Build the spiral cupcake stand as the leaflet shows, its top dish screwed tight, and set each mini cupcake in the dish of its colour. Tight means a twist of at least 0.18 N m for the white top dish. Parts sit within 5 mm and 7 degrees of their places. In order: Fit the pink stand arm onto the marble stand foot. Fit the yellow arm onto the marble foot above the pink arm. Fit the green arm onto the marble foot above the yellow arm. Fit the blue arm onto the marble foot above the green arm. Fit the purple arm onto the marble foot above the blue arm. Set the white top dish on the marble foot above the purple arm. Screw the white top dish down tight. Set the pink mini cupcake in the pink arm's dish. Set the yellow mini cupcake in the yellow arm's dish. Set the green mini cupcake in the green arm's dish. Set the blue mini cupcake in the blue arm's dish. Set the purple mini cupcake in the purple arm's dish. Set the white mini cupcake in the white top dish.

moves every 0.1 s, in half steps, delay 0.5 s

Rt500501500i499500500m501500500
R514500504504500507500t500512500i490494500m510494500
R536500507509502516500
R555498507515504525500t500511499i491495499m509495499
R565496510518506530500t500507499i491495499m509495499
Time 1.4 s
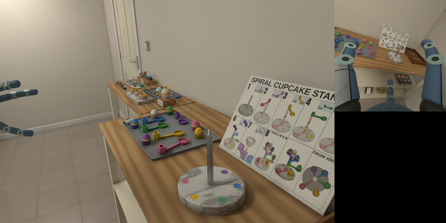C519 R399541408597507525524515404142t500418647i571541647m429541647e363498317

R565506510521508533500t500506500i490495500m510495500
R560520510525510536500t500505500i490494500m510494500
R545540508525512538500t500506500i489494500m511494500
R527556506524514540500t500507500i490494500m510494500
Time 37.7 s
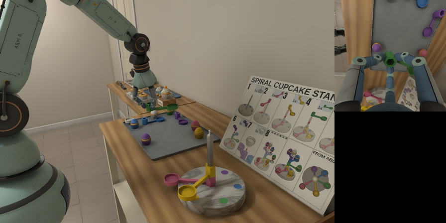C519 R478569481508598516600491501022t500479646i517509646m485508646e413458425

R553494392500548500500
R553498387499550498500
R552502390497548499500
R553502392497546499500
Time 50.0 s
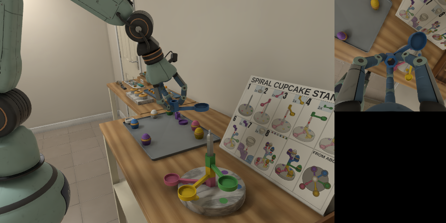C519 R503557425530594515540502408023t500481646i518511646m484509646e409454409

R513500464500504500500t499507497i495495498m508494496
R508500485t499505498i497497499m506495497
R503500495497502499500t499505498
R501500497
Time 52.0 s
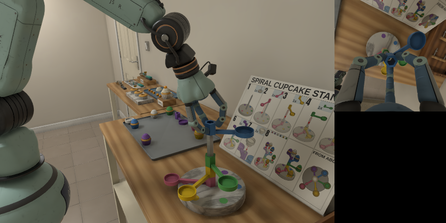C519 R523563395533594509529499404024t500481646i519511646m483509646e427461402

R502550499
R502540499t499507497i496496498m507495497
R502526499i497497498m506495497
R502512499i496496498m507495497
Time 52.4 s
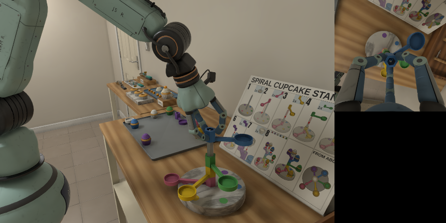C519 R523570395532594511534500406024t500480646i519510646m483508646e430463401

Rt499508496i495495497m508494496
R502504499500498500500t499509496i493495497m509494496
Rt499509497
Rt499508497i494495497
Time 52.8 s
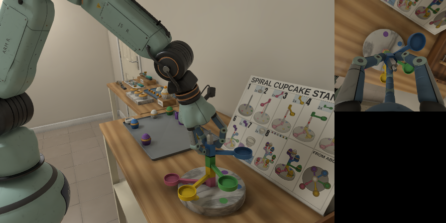C519 R523578395532594511534499406024t500480646i518510646m483508646e434466400

Rt499506498i496496498m507496497
R502502499502502499500t500502499i498499499m502499499
R502502499503504501500t500499500i501501500m499501500
R502502499500502500500t500497500i503502500m497502500
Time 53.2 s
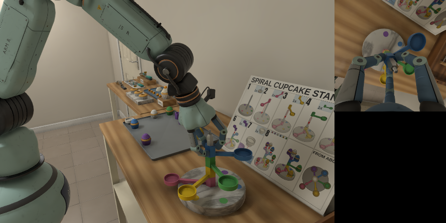C519 R523578395532594511535499406023t500480646i518510646m483507646e434466400

R501500502497498499500t500495500i504503500m496503500
R501494502t500485500i511507501m486509501
R501484502t500487500m487509501
R499462503t500492500m491507500
R497442511m497503500
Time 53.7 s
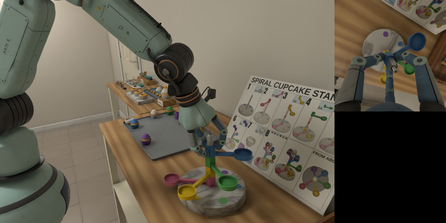C519 R523579395532594511534500406028t500477646i520511646m481509646e435466400

R492438545503500501500
R489448582i501501500
R485476606502500499500
R482506616505500496500
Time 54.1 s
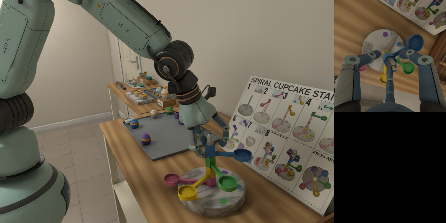C519 R523574395533594511535499406053t500464646i529516646m469517647e432465401

R483522620506500494500
R485526619507500489500
R483528620508500487500
R481528620510500486500
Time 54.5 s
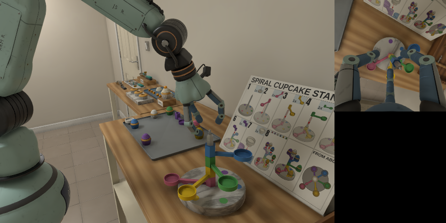C519 R521564411533594512534500406055t500464646i530517647m469518647e425460406

R480530618511498488500
R483528615509498489500
R485528613508500493500
R484526611
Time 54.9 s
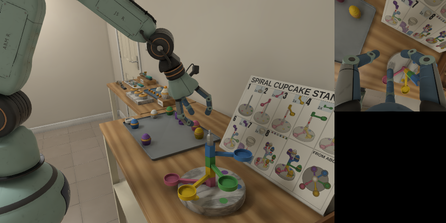C519 R517569437539590516534502406055t500464646i531518647m469518647e423460414

R485526613505500503500
R485526619504500507500
R485526619502500512500
R485526621501498516500
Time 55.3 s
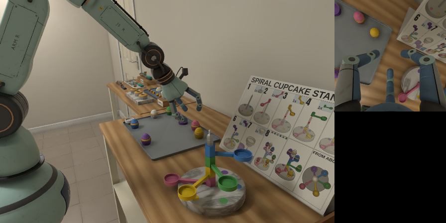C519 R514576463546586522535505406055t500464646i531518647m469518647e425463423

R485528621500498519500
R485528621500498519500
R485526619501498516500
R485526621501498516500
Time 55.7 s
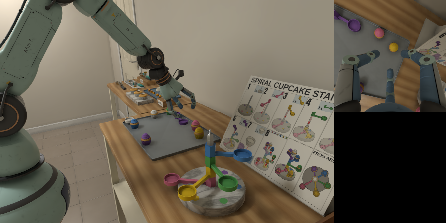C519 R510581489542588524535509407055t500464646i531518647m469518647e429469436

R486526616502498512500
R485524608503498508500
R489518586502500506500
R493514561
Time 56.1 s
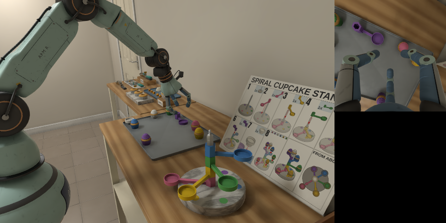C519 R506588515529593523534513407055t500464646i531518647m469518647e435481450

R497508535
R497504518
hold
R501500502
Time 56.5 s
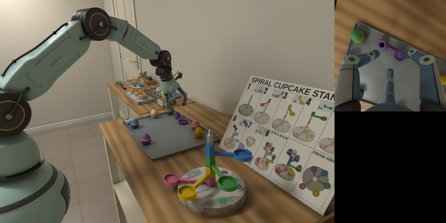C519 R503593539522595523534515407055t500464646i531518647m469518647e437496464

hold
R500500500
hold
hold
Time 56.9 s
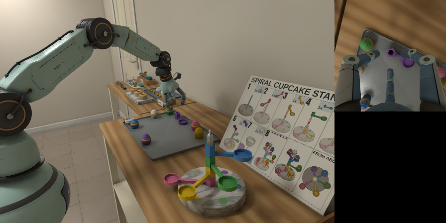C519 R502594544522595524534516407055t500464646i531518647m469518647e437500467

R505522503500498500500t500504500i496498500m504498500
R510542505500496500500
R511548507502496499500t500504500i496498500m504498500
R508544506502496499500t500504500i496497500m504498500
R503538503t500504500i496497500m504498500
R503530501500500500500t500504500i496498500m504498500
R500518500t500504500i496498500m504498500
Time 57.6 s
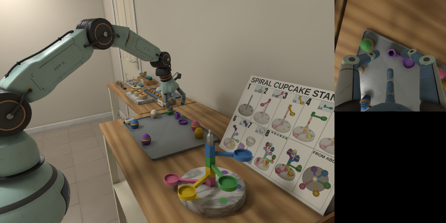C519 R503597544521595524535516408052t500466646i529517647m470517647e439504468

Rt500504500i496498500m504497500
Rt500504500i496498500m504497500
Rt500504500i496498500m504497500
Rt500504500i496498500m504498500
